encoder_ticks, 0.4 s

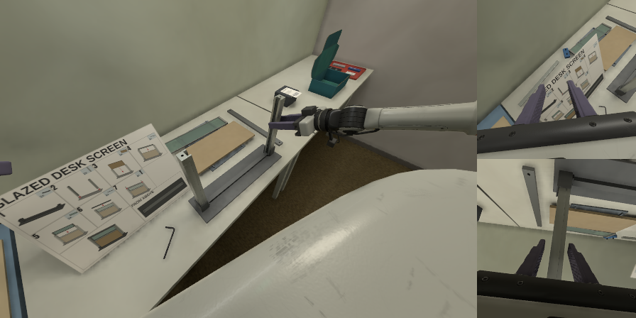R joints 27 96 -54 113 -147 5 -127, 525 -412 195, 83 25 -50, -28 96 0, 50. L joints 66 74 -39 124 -98 79 24, 493 285 359, 61 -24 -75, -37 -93 0, 50. Torso joints 399. Base. Head -28 50. Camera 138 -36 583, 57 -30 -77, -47 -88 0
2353,3137,1432,3334,371,2101,608,50,2797,2895,1600,3456,938,2943,2325,50,399,0,0,2048,1731,2617

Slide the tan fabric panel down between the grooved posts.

2375,3162,1410,3351,366,2093,624,50,2797,2896,1600,3456,939,2942,2325,50,399,0,0,2048,1731,2617
